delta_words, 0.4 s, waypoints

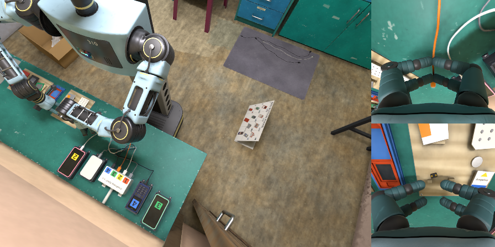R -690 943 404, 0 100 0, 89 0 -46, 23, tips 19 -20 109, 19 19 109, -19 20 109, -19 -19 109. L -484 925 302, -5 100 -2, 27 0 -96, 0, tips 19 5 109, 19 -7 109, -19 -6 109, -19 6 109. Base. Camera 1774, -1 95 32, 100 1 0

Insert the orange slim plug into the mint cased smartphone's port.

R right 1 close 1t500500500i500500500m500500500r500499500 L right 57 up 52 near 47 tipnear 5 ccw 8 tipleft 11t500489491i500516487m500515487r500485487
